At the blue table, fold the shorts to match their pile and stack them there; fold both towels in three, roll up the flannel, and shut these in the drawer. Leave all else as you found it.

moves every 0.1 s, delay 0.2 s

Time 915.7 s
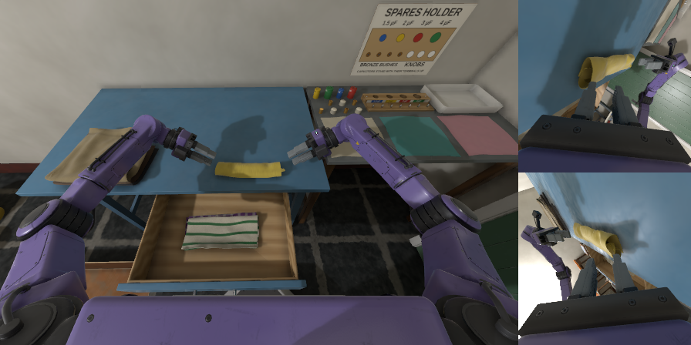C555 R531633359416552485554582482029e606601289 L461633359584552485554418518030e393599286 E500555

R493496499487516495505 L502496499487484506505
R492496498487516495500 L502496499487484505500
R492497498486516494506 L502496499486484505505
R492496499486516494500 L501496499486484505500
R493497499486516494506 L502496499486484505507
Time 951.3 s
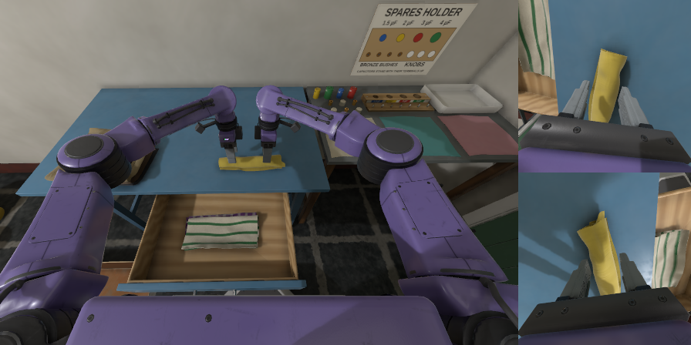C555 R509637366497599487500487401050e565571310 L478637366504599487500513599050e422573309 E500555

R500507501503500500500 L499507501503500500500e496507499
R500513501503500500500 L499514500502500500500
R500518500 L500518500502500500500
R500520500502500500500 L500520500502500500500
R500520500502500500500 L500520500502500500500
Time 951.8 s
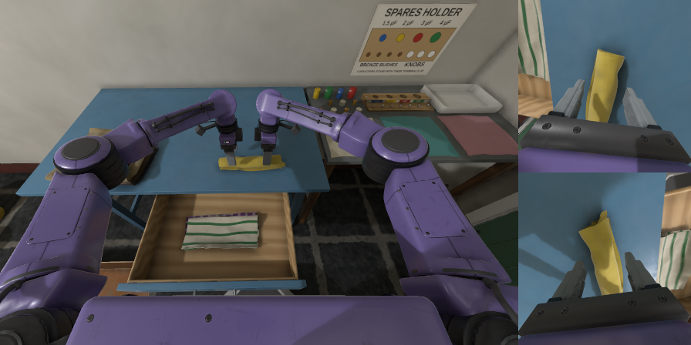C555 R509639366497600492500492400066e567571310 L478639366503600492500508600066e421574308 E500555

R500518500502500500492 L500518500502500500492
R500513500 L500513500
R500507500500500500493 L501507500500500500487
hold
R500500499499500501493 L500500500499500500493
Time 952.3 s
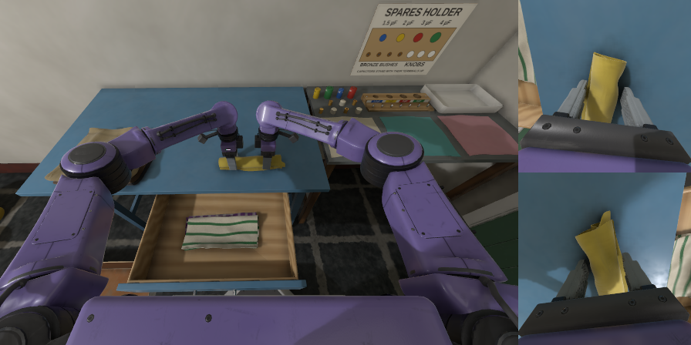C555 R509647366497600494500494400058e567574310 L478647366503600495500505600058e421578308 E500555

hold
R500500500499500500494 L500499500499500500490
R500500500499500500500 L500500500499500500490
R500500500498500500492 L500500500498500500497
R501499500498500500500 L500500500498500500500
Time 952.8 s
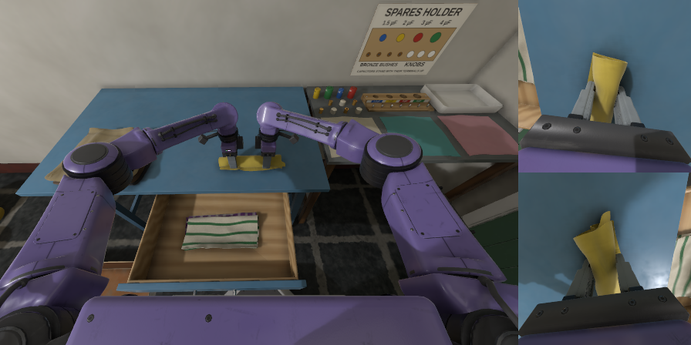C555 R509648366496600493500493400038e567575310 L478648366503600494500506600034e421578308 E500555

R500499500498500500496 L500500500498500500490
R500500500498500500500 L500500500498500500500
R499500500498500500494 L500500499498500500496
R500500500498500500500 L500499499498500500500
R500500500498500500500 L500499500498500500500
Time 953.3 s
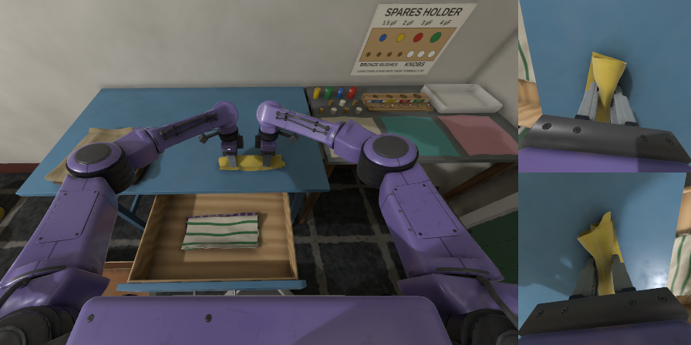C555 R509648366496599491500491400026e566575310 L478648367503600491500509600025e423578308 E500555

hold
R500500500
hold
hold
R500499500499500499497 L500500499498500500497
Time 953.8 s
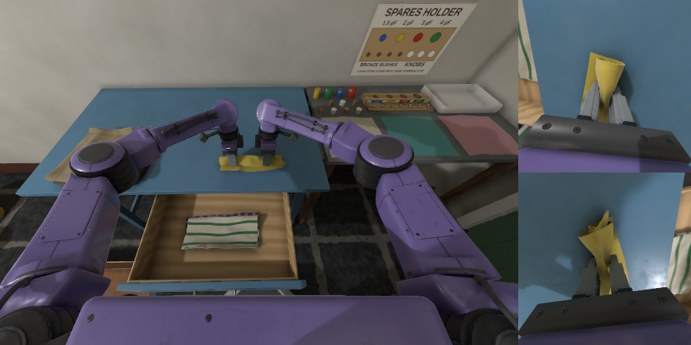C555 R509648366496599488500488401021e564576310 L478648366503599488500512599021e424578309 E500555

R500499500498499499496 L501500499497500499509
L501500499497500499497
R500500499498500500497
R500500499499500500500 L500499500500500500497
R501500500500500500497
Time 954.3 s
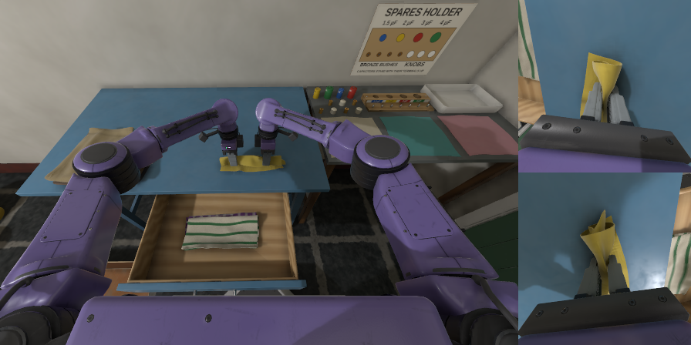C555 R509647366497599486501486401014e563576310 L478648366504599486500514599015e425579309 E500555

L500500500500500500497
hold
L500501500
hold
hold
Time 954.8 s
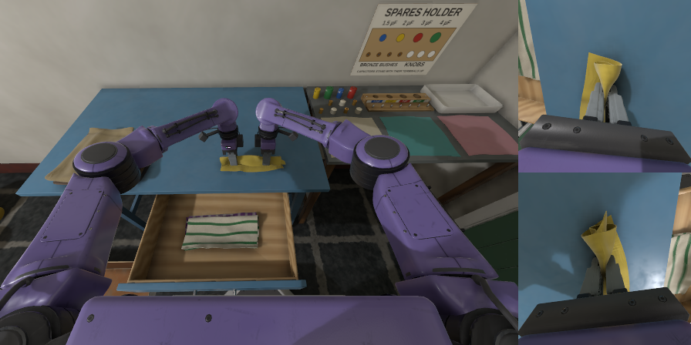C555 R509647367497599486501486401012e563576310 L478648366504599486500514599010e425579309 E500555

hold
hold
R501501500
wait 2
R500496500e500503501 L500496500
R500492501e501501500 L500492501500500501500
R500489501500500500497e502499500 L500488501
R500488501e500495501 L500487501501500501497
R500487501 L500487501
R500487500500500500497 L499487501
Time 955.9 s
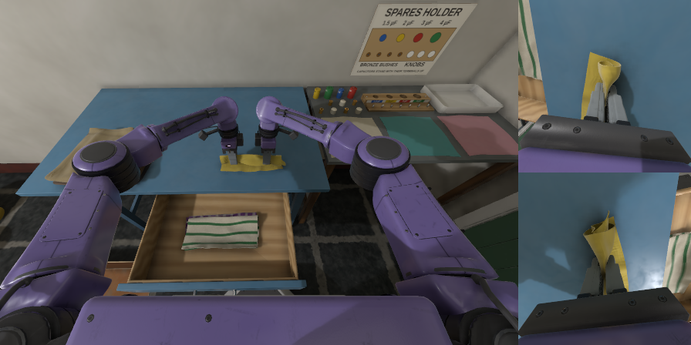C555 R509646367497599486500486401010e563576310 L478646366503599485500515599009e425578309 E500555

R500487500 L499488501
R500487500 L500487500e500497501
R500484499 L500484498e497496500
R500481496 L500481495
R500479494 L500479494
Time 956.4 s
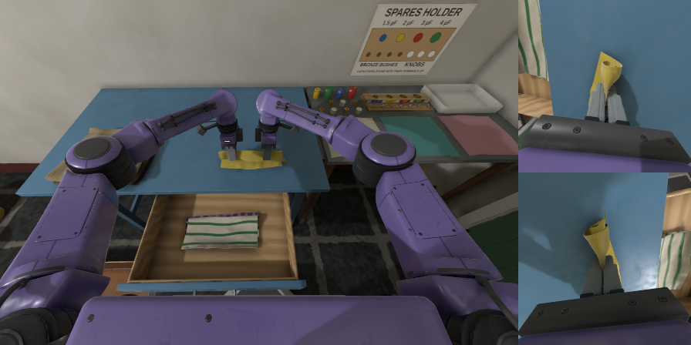C555 R510640367497599486501486401007e564573310 L478640367503599486500514599007e424575309 E500555

R500477493 L500478493
R500478492 L501477493
R500479493 L500479493
R500486495 L500485495
hold
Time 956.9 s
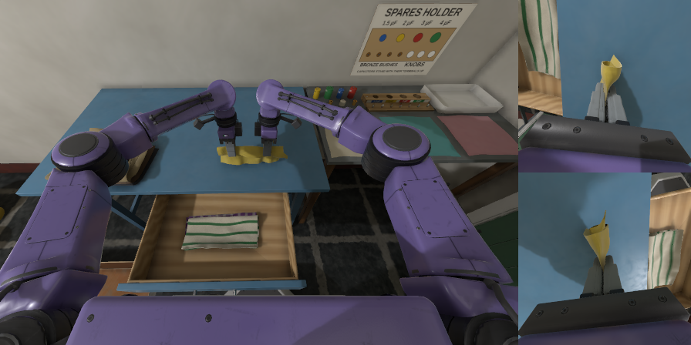C555 R509632365497599486501486401007e567568310 L478632365503599487500513599007e422571308 E500555

hold
hold
hold
hold
R500499499
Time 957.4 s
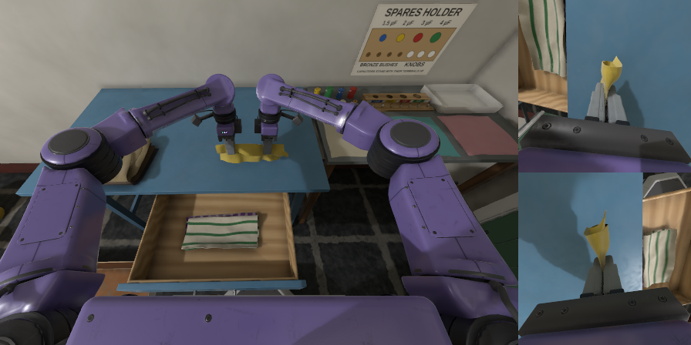C555 R509628364497599486501486401007e568566310 L478628363503599486500514599007e421568308 E500555

hold
hold
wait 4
B497500500
B488500500
B473500500
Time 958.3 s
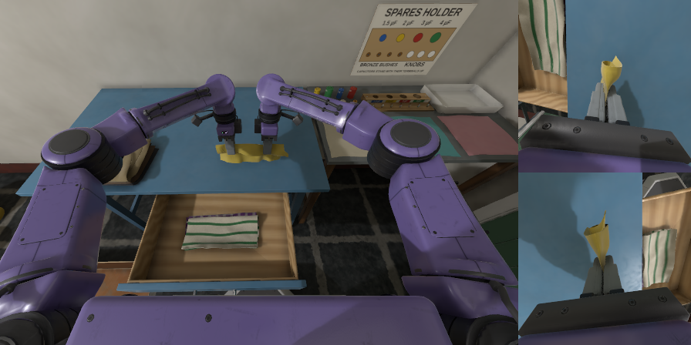C555 R509628363497599486501486401007e568566310 L478628363503599486500514599007e421568308 E500555

B457500500
B445500500
B438500500
B435500500
B437500500
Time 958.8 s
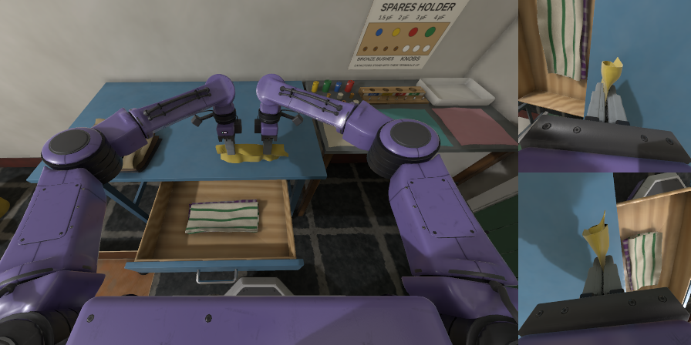C555 R509628363497599486501486401007e568566313 L478628363503599486500514599007e421568311 E500555

B443500500
B454500500
B468500500
B484500500
hold
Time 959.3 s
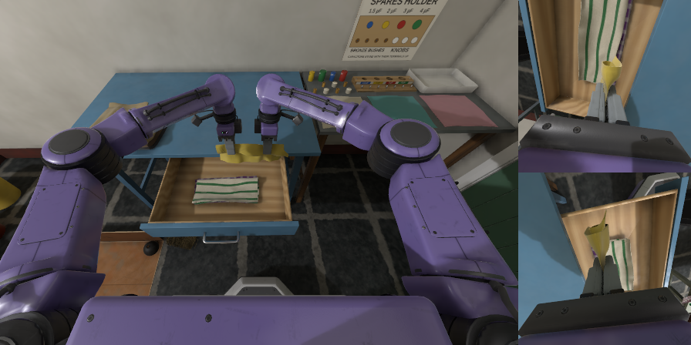C555 R509628364497599487501487401007e568566313 L478628364503599487500513599007e421569311 E500555

hold
hold
hold
hold
hold
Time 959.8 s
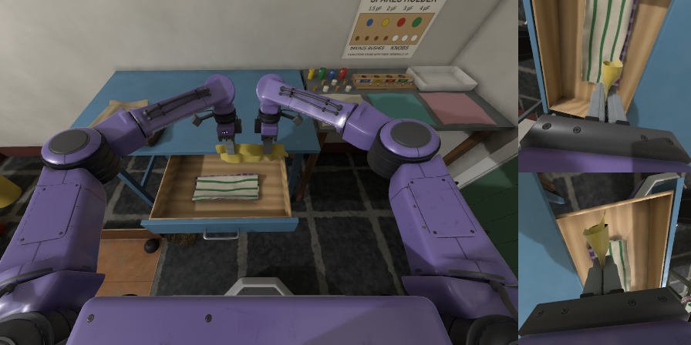C555 R509628363497599486501486401007e568566309 L478628363503599486500514599007e421568307 E500555

hold
hold
hold
R495501491 L495501491
R490503483 L490503483
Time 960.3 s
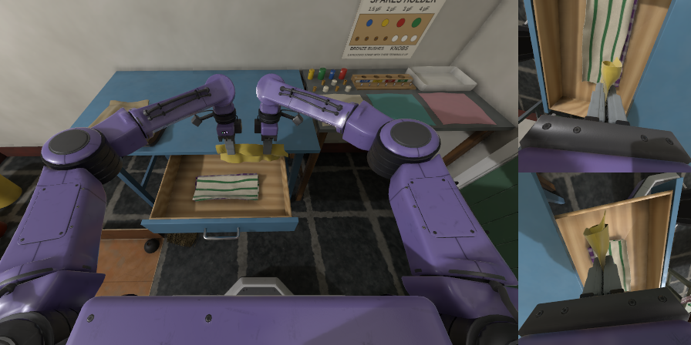C555 R509628363497599486501486401007e568566310 L478628363503599486500514599007e421568308 E500555

R486505477 L486505477
R485505475 L484504475
R485504475 L485504475
R485505475 L485504475e474502488
R485505475 L486505475
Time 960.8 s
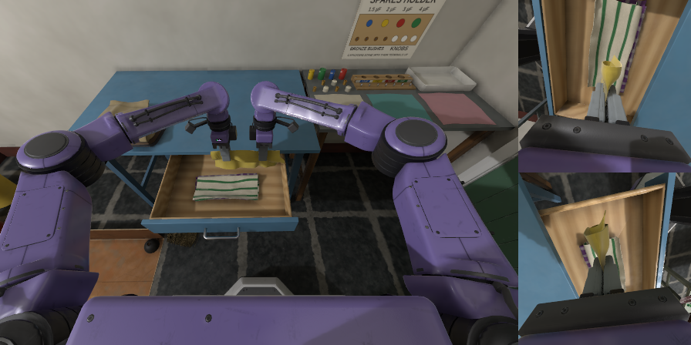C555 R505630356497599486500486401007e570565310 L474630356503599487500513599007e413568305 E500555

R485506475e502502500 L485506475
R485507475 L485508475
R485510476 L485510476
R486512476 L486512476
R486514476 L486513476499500500500e479508485
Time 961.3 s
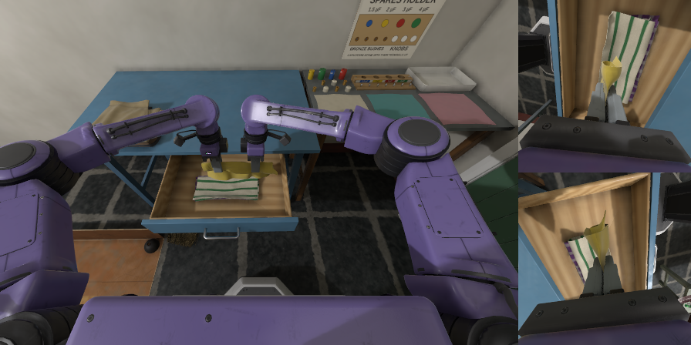C555 R498632346497599486500486401007e571564309 L467632346503599487500513599007e402568300 E500555

R486514476 L486513476
R485514475 L485514475
R486513476 L485513476
R486513476 L486514476
R488516480e495510501 L488517480
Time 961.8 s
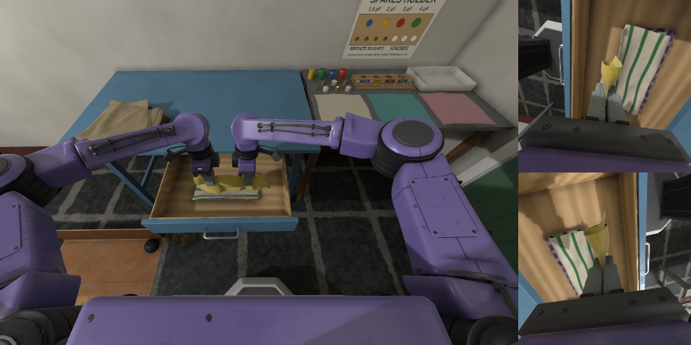C555 R492638335497599486501486401007e569565310 L461638335503599486500514599007e393571294 E500555

R490520484e495513501 L490521484
R492523488 L492523488
R493525489 L493524489
R493524489 L493524489
R493525488 L493524488e494513492
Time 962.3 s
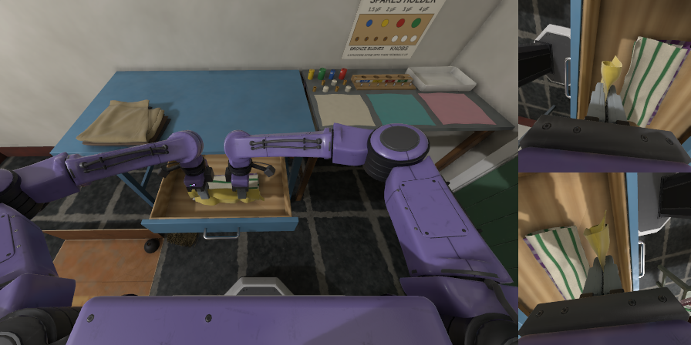C555 R487646328497599486501486401007e566569310 L456646328503599486500514599007e388573288 E500555

R496526490 L495526489
R498529491 L498529491
R500531492e499519499 L500532492
R500530493 L501530493
R501522494 L500521495
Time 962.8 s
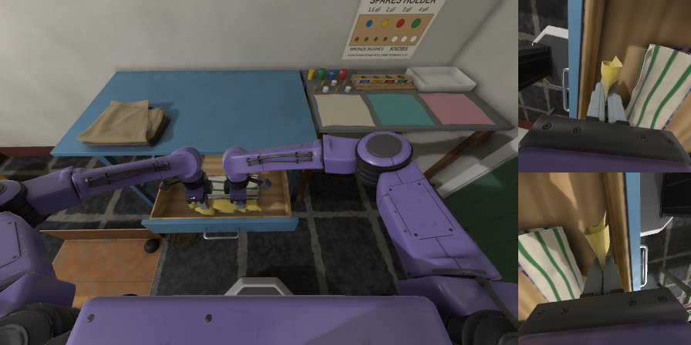C555 R485658324497599486501486401007e563574310 L454658323503599486500514599007e386579286 E500555

L500510497
hold
hold
hold
hold
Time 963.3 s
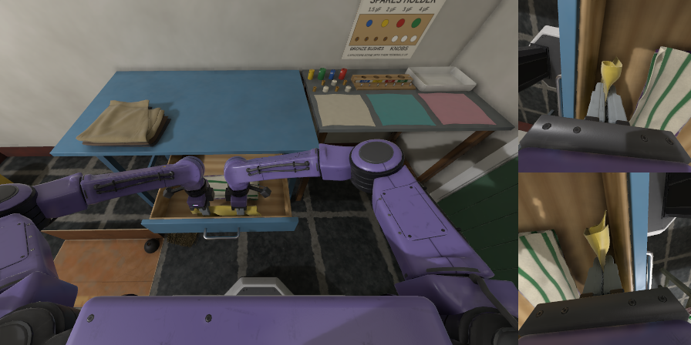C555 R485664322497599486501486401007e563579310 L454664322503599486500514599007e386582286 E500555

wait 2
R500501500 L500501500
R500503501 L500504500
R500505501500501501500 L500506501
R500506503 L500506503
R500505505 L500504505
R500504506500500500500 L501504506501500500500
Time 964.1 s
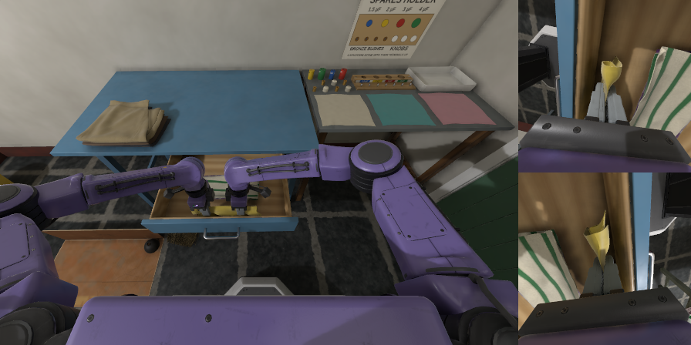C555 R485665322496599486500486401007e562579310 L454666322503599486500514599007e386582286 E500555

R500503506 L500504506
R500504506 L500504506
R500504506 L500504506
R500505505 L500504505
R500505504 L500505504
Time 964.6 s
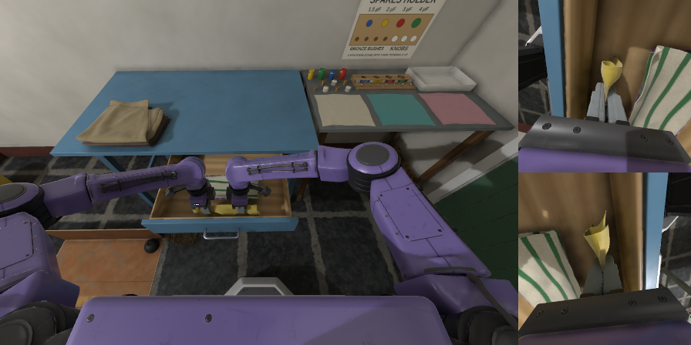C555 R485667324496599486500486401007e562581310 L454667324503599486500514599007e388583287 E500555

R500505504 L500505504
R500505504 L500505504
R500505504 L500505504
R500506504 L500505504
R500505504 L500505504
